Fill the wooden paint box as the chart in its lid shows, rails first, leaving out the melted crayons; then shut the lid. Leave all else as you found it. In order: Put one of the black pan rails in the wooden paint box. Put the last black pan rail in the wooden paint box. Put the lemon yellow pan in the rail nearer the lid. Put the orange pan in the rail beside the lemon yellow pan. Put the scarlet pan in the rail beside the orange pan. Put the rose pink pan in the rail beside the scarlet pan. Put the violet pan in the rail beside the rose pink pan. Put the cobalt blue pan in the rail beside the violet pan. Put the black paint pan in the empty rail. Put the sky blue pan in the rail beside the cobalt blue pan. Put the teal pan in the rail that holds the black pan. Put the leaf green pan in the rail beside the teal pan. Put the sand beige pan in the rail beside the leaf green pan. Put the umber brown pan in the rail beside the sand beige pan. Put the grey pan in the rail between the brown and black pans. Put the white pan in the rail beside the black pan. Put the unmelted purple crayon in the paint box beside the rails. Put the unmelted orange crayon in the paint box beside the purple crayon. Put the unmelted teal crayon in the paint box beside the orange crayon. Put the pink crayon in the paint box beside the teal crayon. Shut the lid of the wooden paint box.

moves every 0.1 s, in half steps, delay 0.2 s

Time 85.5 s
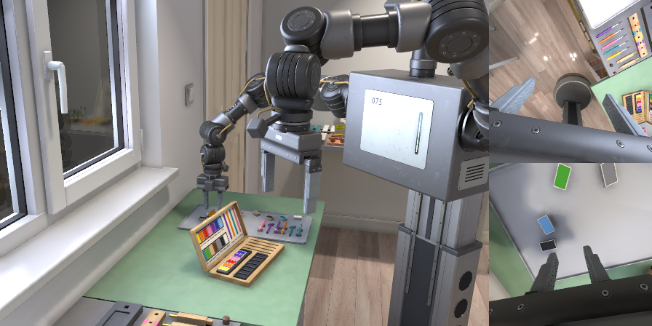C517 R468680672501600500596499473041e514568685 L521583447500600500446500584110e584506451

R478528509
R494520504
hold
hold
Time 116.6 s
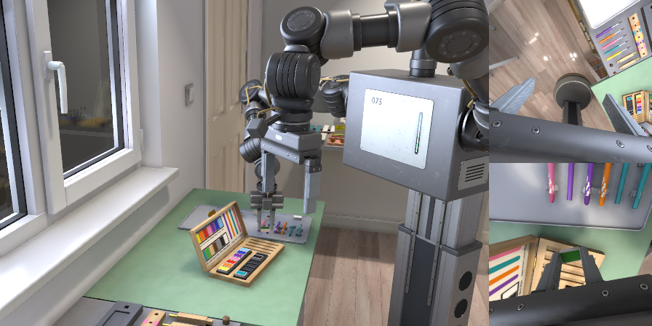C517 R518680627500600500600500504030e509574681 L521583447500600500446500584110e584506451

R466500389500530500500e432530386
R466500391500528500500
R464500389500528500500
R466500391500528500500
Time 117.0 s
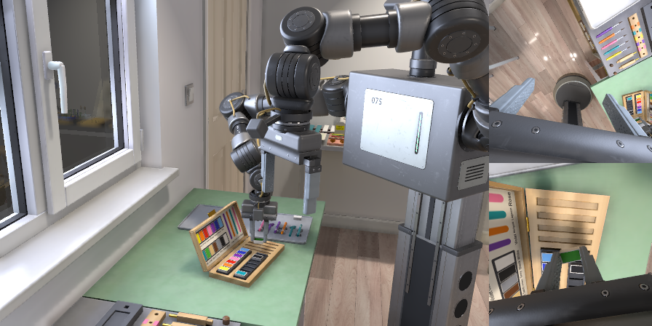C517 R512679604500600500599500484030e493583658 L521583447500600500446500584110e584506451

R468502395500528500500
R471506407500524500500
R475514423500520500500
R484520447500514500500
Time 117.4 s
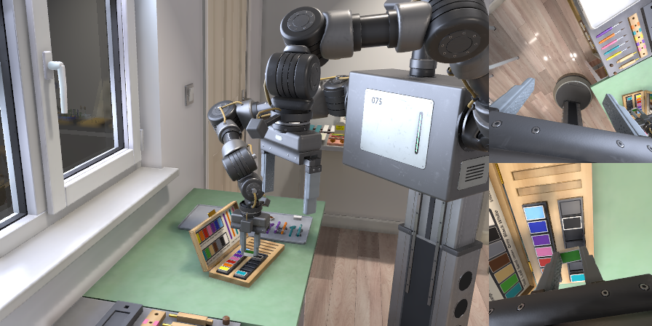C517 R505680582500600500594500465030e484586636 L521583447500600500446500584110e584506451

R493522472500508500500
R498516490
R498508498
hold
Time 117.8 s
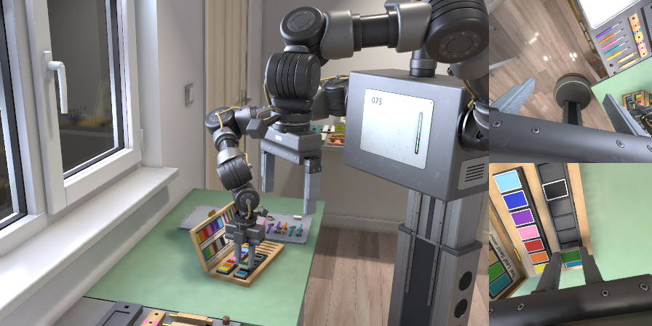C517 R502684573500600500590500457030e483589625 L521583447500600500446500584110e584506451

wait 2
R502502502
R504506502
R504510502
R502510500
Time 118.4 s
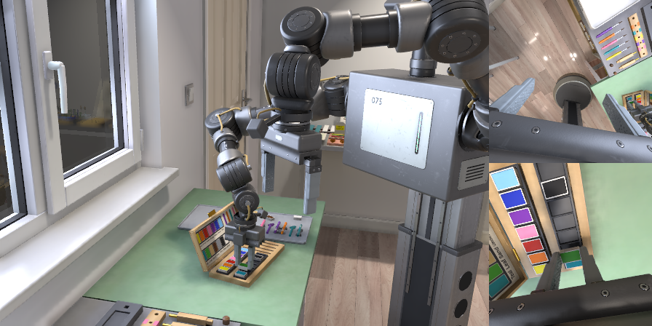C517 R502684572500600500590500457030e483590625 L521583447500600500446500584110e584506451

R500510500
R500508500
R500508500
R500506500
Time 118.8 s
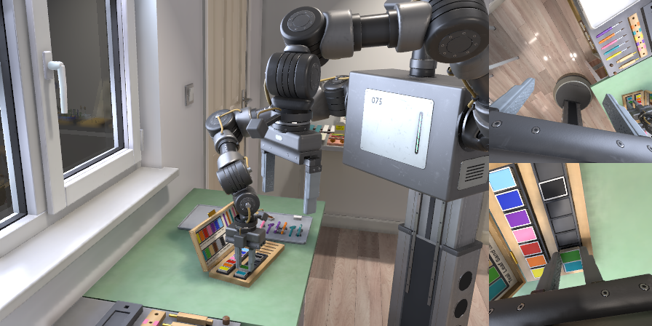C517 R502686573500600500590500457030e483592625 L521583447500600500446500584110e584506451

hold
hold
hold
R500500500500500500511
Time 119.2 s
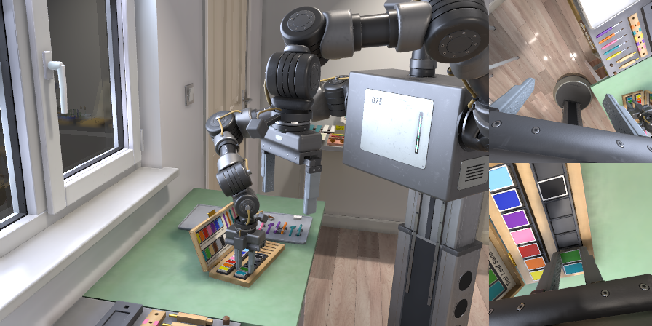C517 R502688573500600500590500457030e484592625 L521583447500600500446500584110e584506451

hold
R500498500
hold
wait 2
R502496500e496492496
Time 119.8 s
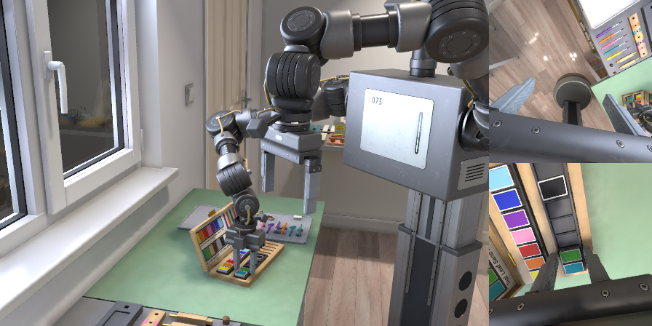C517 R502687573500600500590500457041e484592625 L521583447500600500446500584110e584506451

R500486500
R504474510500502500500
R509462530500504500500
R518464555500508500500
R527474583500510500500
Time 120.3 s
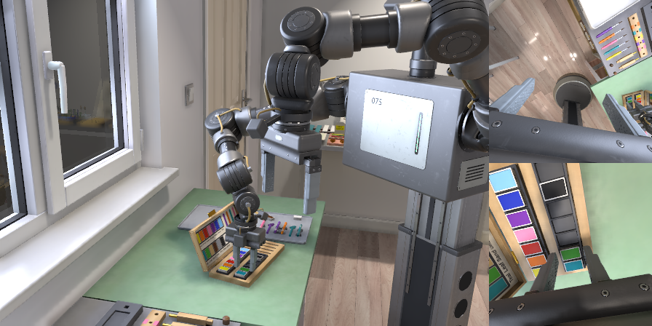C517 R502685573500600500590500457041e483590625 L521583447500600500446500584110e584506451

R532488601500512500500
R534498609500512500500
R534500607500512500500
R534500607500512500500
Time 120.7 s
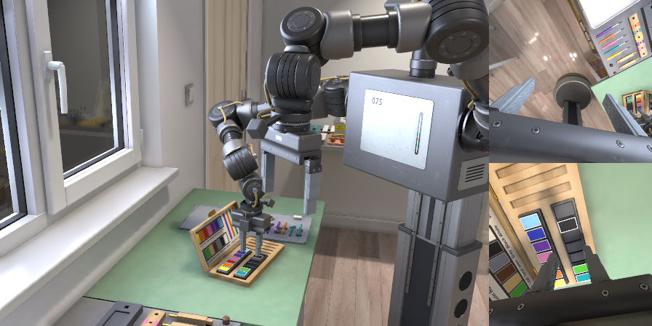C517 R507679588500600500587500451041e485586640 L521583447500600500446500584110e584506451

R534500605500514500500
R534500607500514500500
R532500609500512500500
R528500609500512500500
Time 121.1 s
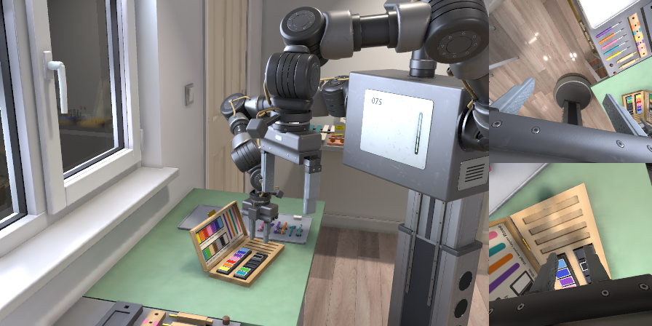C517 R514679610500600500582500443041e495583662 L521583447500600500446500584110e584506451

R522500607500514500500
R514498610500514500500
R504498612500512500500
R496498610500512500500
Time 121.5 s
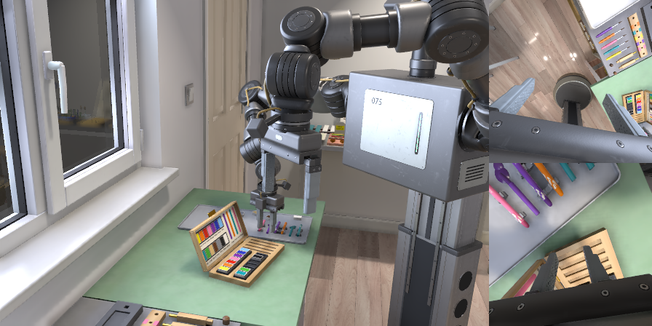C517 R520680632500600500577500436041e510573682 L521583447500600500446500584110e584506451

R488500610500512500500
R482500609500512500500e557456534
R478500609500514500500
R476500609500514500500
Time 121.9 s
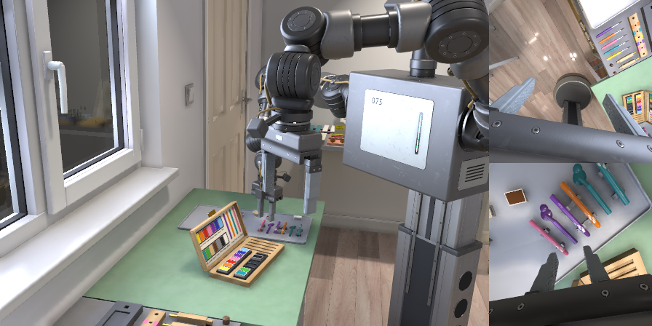C517 R519679654500600500571500430041e524560693 L521583447500600500446500584110e584506451

R478502609500512500500
R478504603500512500500
R481514591500510500500
R486526571500508500500
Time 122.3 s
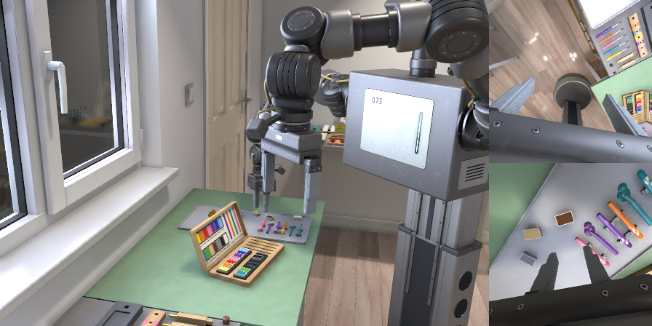C517 R515680676500600500564500423041e533554697 L521583447500600500446500584110e584506451

R490532544502506500500
R495528520
R498518506
R500508500
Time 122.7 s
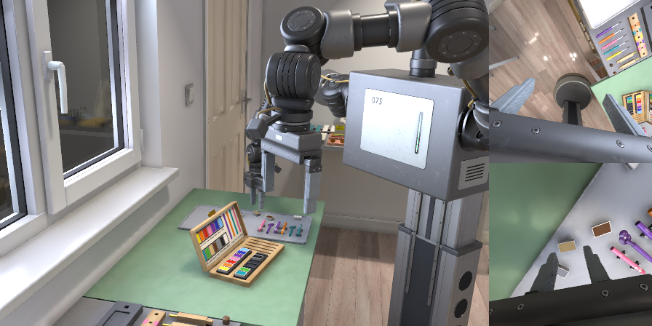C517 R512684691500600500559500420041e532555697 L521583447500600500446500584110e584506451

hold
hold
hold
R500512500
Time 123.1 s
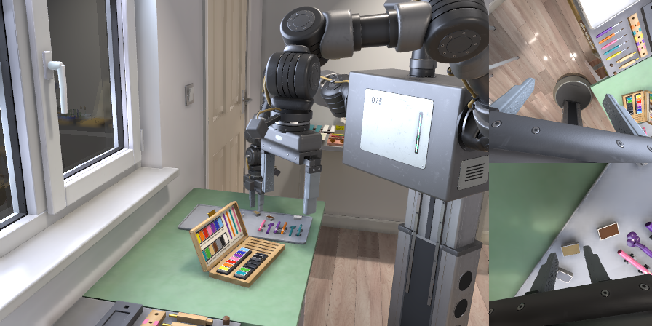C517 R512687692500600500559500419041e530557696 L521583447500600500446500584110e584506451

R500524500498502500500
R500526500
R500518500
R500508500
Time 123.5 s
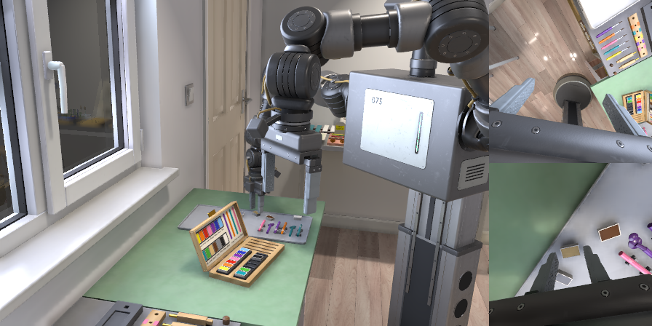C517 R512689692500600500559500419041e528558695 L521583447500600500446500584110e584506451

hold
hold
R500500500500500500487
hold
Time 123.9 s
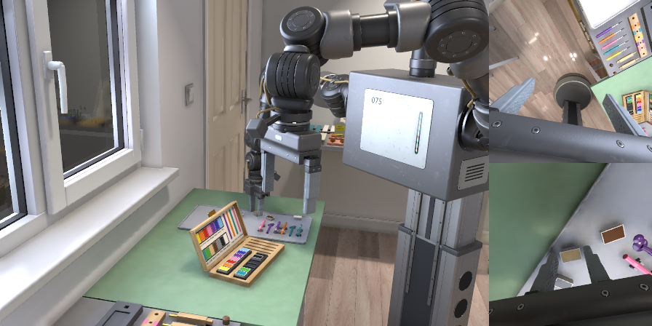C517 R512691692500600499558499419041e526560694 L521583447500600500446500584110e584506451

hold
hold
R500498500
R500488500502500500497
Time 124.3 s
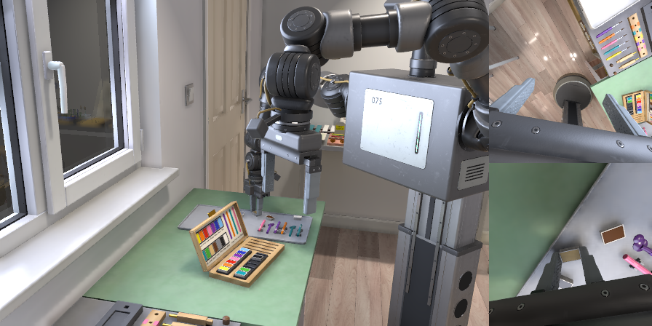C517 R511691692500600499558499419031e526560694 L521583447500600500446500584110e584506451

R502476498
R504456486500498500500
R509444468498496500500
R514450435500492500500e535472515
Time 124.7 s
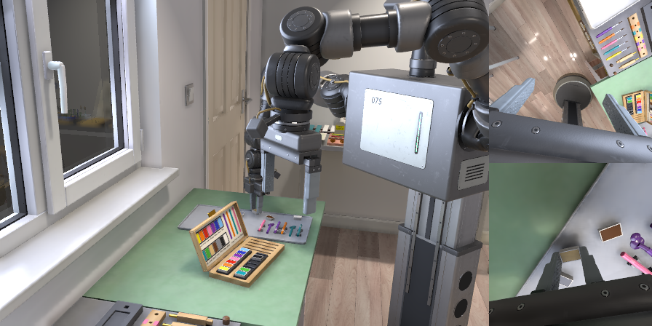C517 R512688692500600500558500419030e528559695 L521583447500600500446500584110e584506451

R521468407500488500500
R522484389500486500500
R524496385500486500500
R524500383500486500500
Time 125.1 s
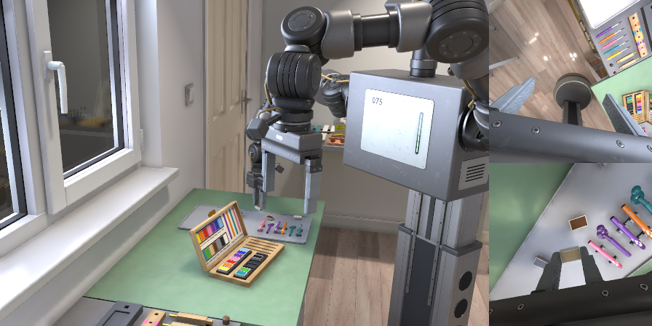C517 R515680678500600500564500423030e534553698 L521583447500600500446500584110e584506451

R524502383500486500500
R520500383498486500500
R514500383498486500500
R504500382500486498500
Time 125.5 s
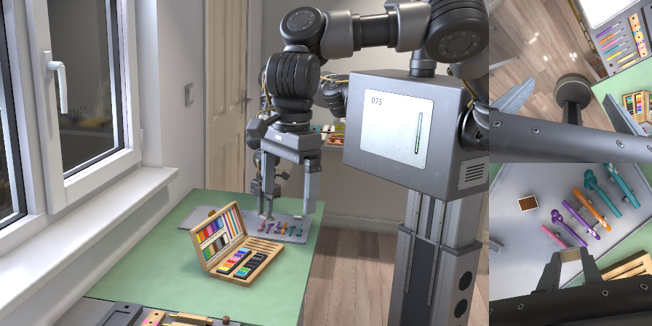C517 R519679654500600500571500430030e526559694 L521583447500600500446500584110e584506451

R494500382500484498500
R484500382500484500500e413566413
R478500385500486500500e412558397
R470500385500486500500
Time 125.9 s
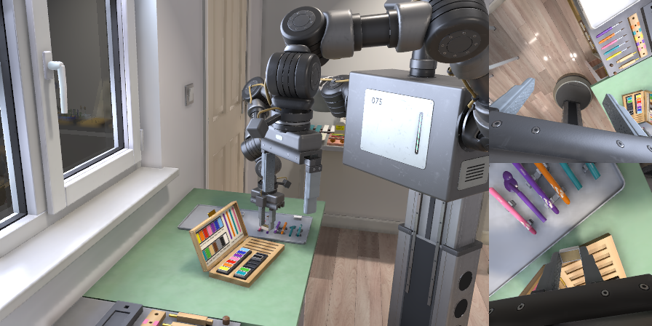C517 R519679630500600500578499437030e512572683 L521583447500600500446500584110e584506451

R468500387500486500500
R466500387500486500500
R466500387502486500500
R466502391502486500500
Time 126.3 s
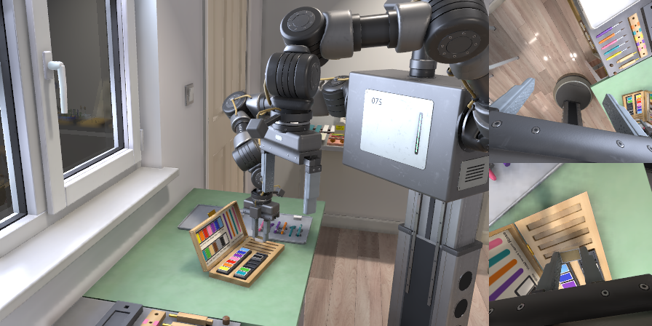C517 R513679607500600499584500446030e495582662 L521583447500600500446500584110e584506451

R468504397500486500500
R475510413500490500500e477512413
R482516433500492500500e486510430
R489520458e493510458
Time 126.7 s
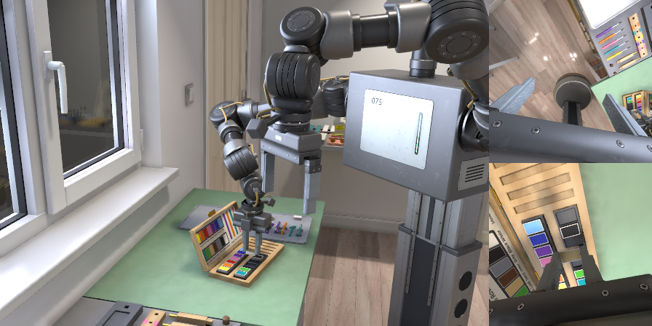C517 R506680585500600500589500454030e485587639 L521583447500600500446500584110e584506451

R493520480
hold
R500504500498498502500
hold
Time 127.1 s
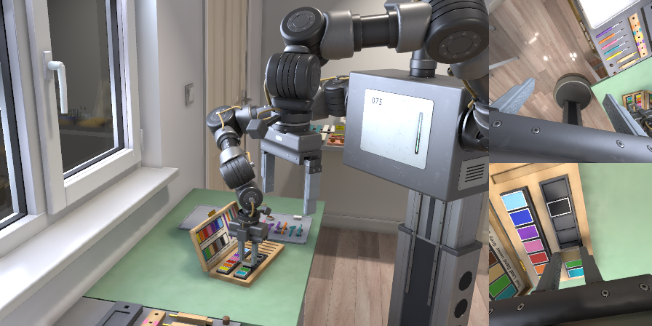C517 R504684578500600501590500456030e483589629 L521583447500600500446500584110e584506451

R500500500500500500500
R500500500
hold
R502504500
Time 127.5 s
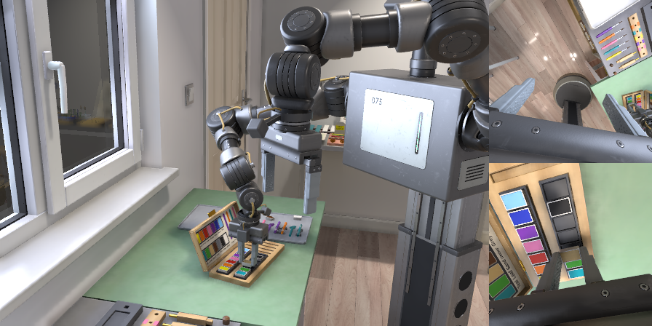C517 R504684578500600500590500457030e484590629 L521583447500600500446500584110e584506451

R502510500
R502514500
R502512500
R502508500
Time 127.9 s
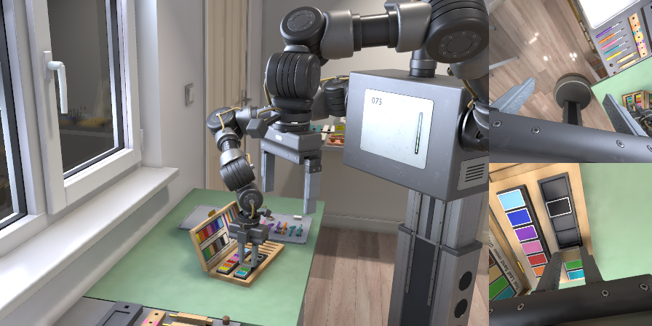C517 R504686578500600500590500457030e484590629 L521583447500600500446500584110e584506451

R500508500
hold
R500502500
hold
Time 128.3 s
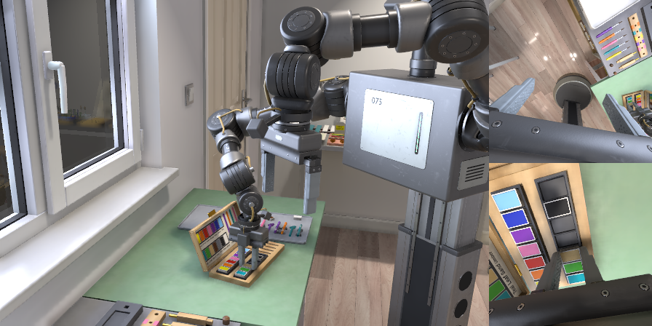C517 R504688578500600500590500457030e484592629 L521583447500600500446500584110e584506451

hold
R500500500500500500511
hold
R500498500
hold
R500494500
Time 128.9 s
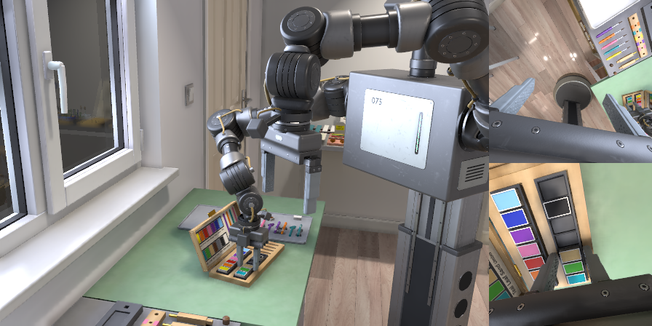C517 R504688578500600500590500457041e484592629 L521583447500600500446500584110e584506451

R500486500
R502472512
R507460532500502500500
R512464562500506500500
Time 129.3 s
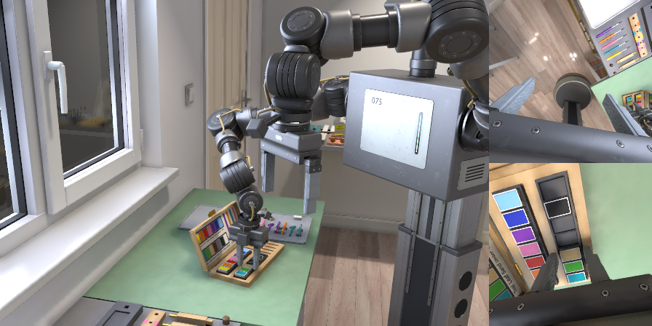C517 R504686578500600500590500457041e484591629 L521583447500600500446500584110e584506451

R517476591500508500500
R522490611500510500500
R524498617500512500500
R524500617500512500500
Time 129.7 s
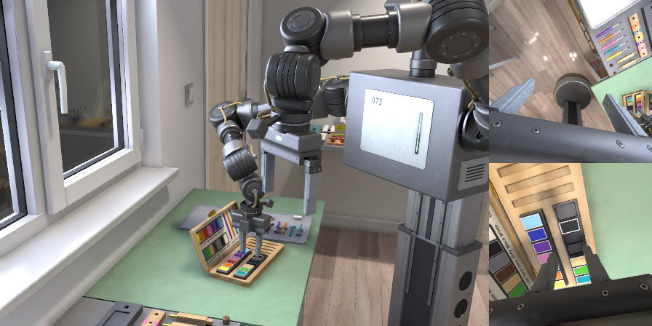C517 R506680589500600500589500454041e486586641 L521583447500600500446500584110e584506451

R522500617500510500500
R522500615500510500500
R522500615500512500500
R522498615500512500500
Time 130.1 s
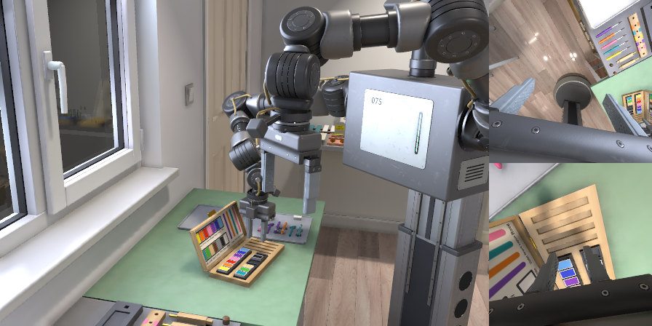C517 R511680612500600500585500447041e497581665 L521583447500600500446500584110e584506451

R522498615500510500500
R522500615500510500500
R522500617500512500500
R522500617500512500500e574438551
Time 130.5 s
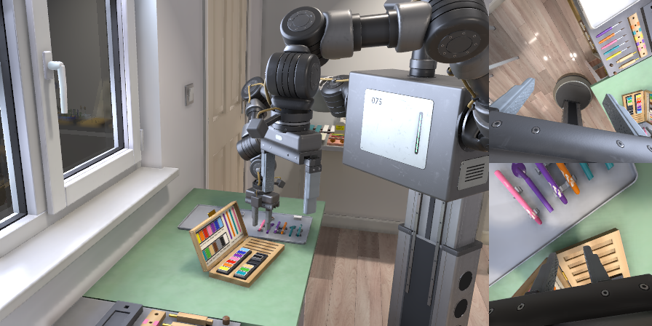C517 R516679636500600500580500440041e513570685 L521583447500600500446500584110e584506451

R522498615500510500500e571446542
R522500613500510500500
R522504609500512500500
R519514595500510500500
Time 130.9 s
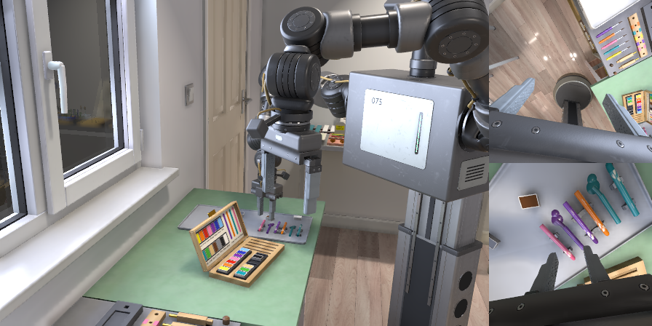C517 R520680659500600500575500434041e528558695 L521583447500600500446500584110e584506451

R515526576500508500500
R508532548
R505530522
R502518506
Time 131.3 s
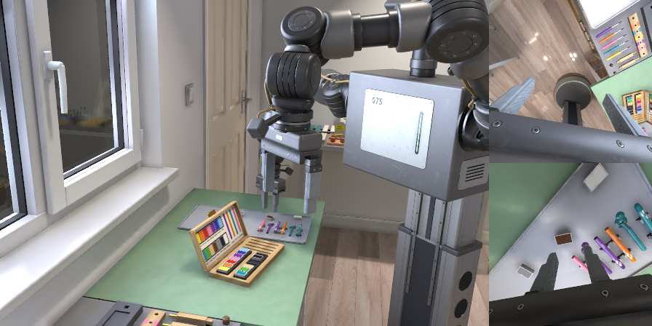C517 R524682679500600500571500429041e534553698 L521583447500600500446500584110e584506451

R500508500
hold
hold
hold
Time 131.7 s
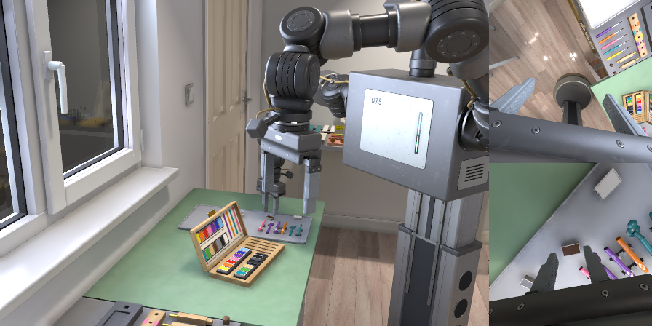C517 R525687682500600500570500429041e532556697 L521583447500600500446500584110e584506451

R500512500
R500524498
R500526498e471522485
R500518498e477514485
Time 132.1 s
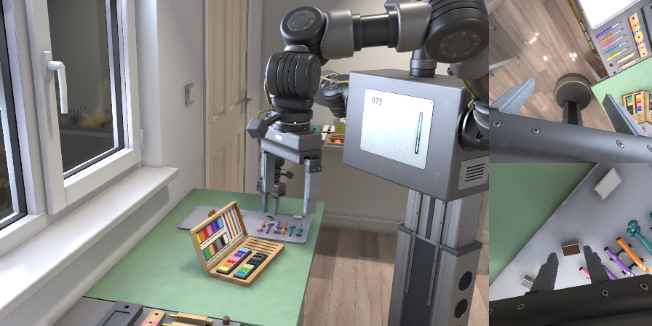C517 R525687682500600500570500429041e531556697 L521583447500600500446500584110e584506451

R502510500
hold
hold
R500500500500498500487
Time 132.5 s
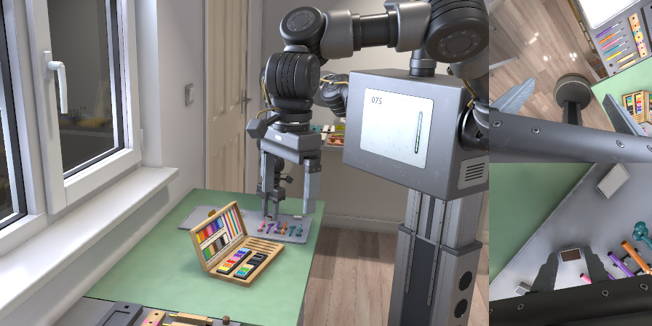C517 R525691682500600500570500429041e527560694 L521583447500600500446500584110e584506451

hold
R500500500500500500500
hold
R500498500
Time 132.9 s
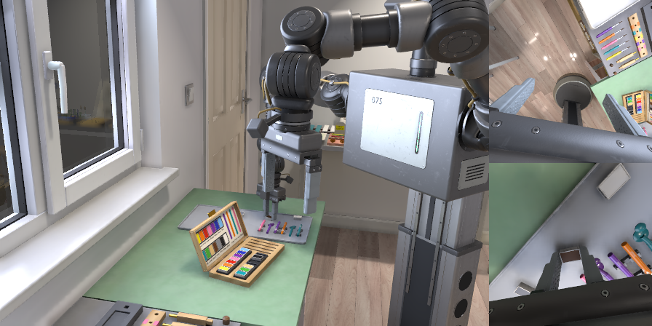C517 R525691682500600500571500430031e527560694 L521583447500600500446500584110e584506451

R500490500500500500497
R500476496
R500458488500498500500
R497444472
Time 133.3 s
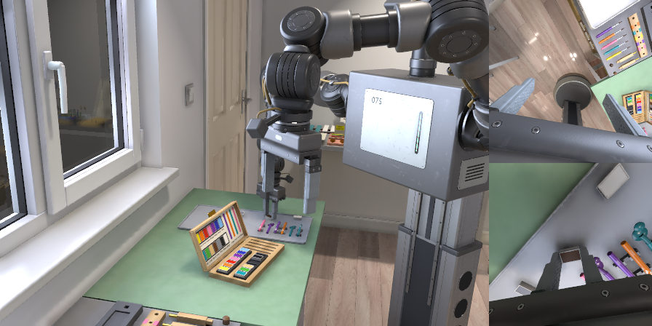C517 R525690682500600500571500429030e527559695 L521583447500600500446500584110e584506451

R490450440500494500500
R485466410500492500500
R480484393500490500500
R478496389500488500500
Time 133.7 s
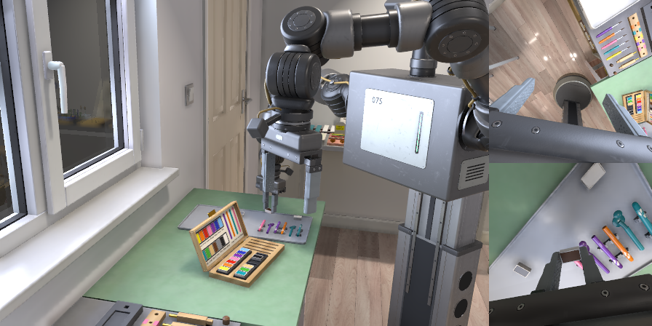C517 R524681673500600500573500431030e532553697 L521583447500600500446500584110e584506451

R478500389500488500500
R480500391500490500500
R480500389500490500500
R480500389500488500500
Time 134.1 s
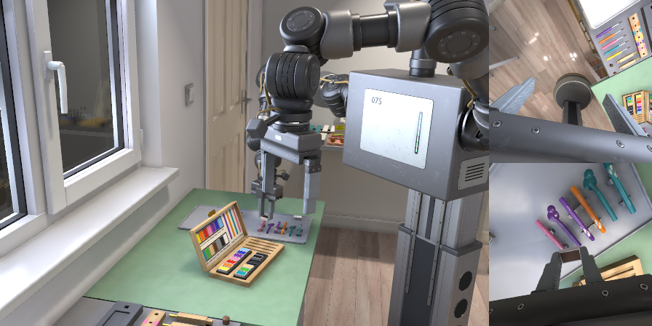C517 R519679651500600500578500437030e524560693 L521583447500600500446500584110e584506451

R480500387500488500500
R480500389500490498500
R480500389500490498500
R480500389500490500500e424550397
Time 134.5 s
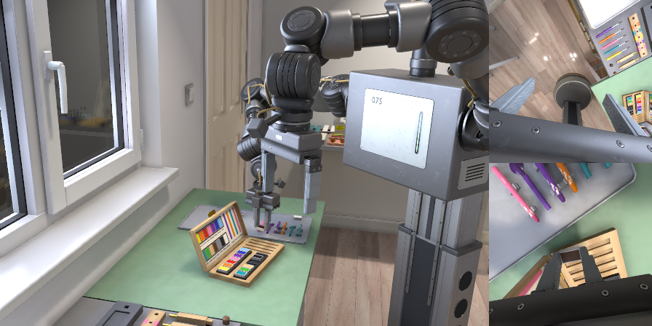C517 R515679628500600500582500443030e510573682 L521583447500600500446500584110e584506451

R482500389500488500500
R480500391500488500500
R482502391500490500500
R482504399502490500500
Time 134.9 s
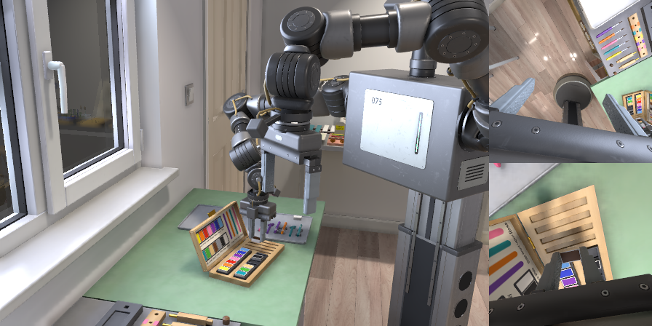C517 R511679606500600500587500450030e496584662 L521583447500600500446500584110e584506451

R487512414502492500500
R488518432500494502500
R493520462
R497518482498498500500
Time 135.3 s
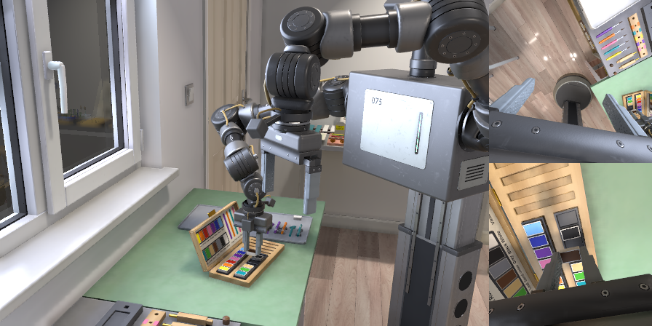C517 R507681587500600501590500455030e487590641 L521583447500600500446500584110e584506451

R500512496
hold
hold
hold
